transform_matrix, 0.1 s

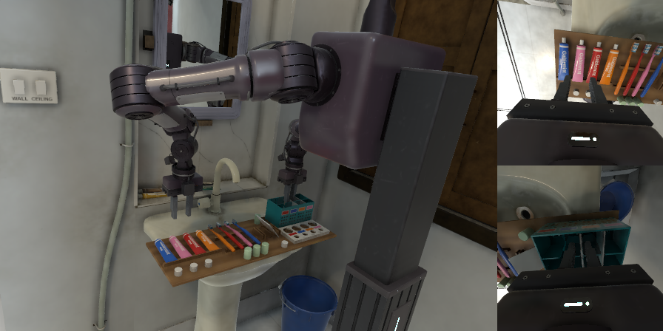R 430 -201 99, -2 0 -100, -3 -100 0, 19. L 406 278 142, 0 0 -100, 0 -100 0, 36. Base. Camera -432 693 623, 75 -58 -31, -58 -81 11
right matrix: 0.999 -0.030 -0.024 0.430 -0.031 -1.000 -0.003 -0.201 -0.023 0.004 -1.000 0.099; gripper: 0.019
left matrix: 1.000 -0.004 -0.005 0.406 -0.004 -1.000 0.000 0.278 -0.005 0.000 -1.000 0.142; gripper: 0.036
base: 0.000 0.000 0.000

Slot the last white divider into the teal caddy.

right matrix: 0.999 -0.030 -0.023 0.426 -0.031 -0.999 -0.025 -0.183 -0.022 0.026 -0.999 0.118
left matrix: 1.000 -0.004 -0.004 0.406 -0.004 -1.000 0.000 0.278 -0.004 0.000 -1.000 0.142
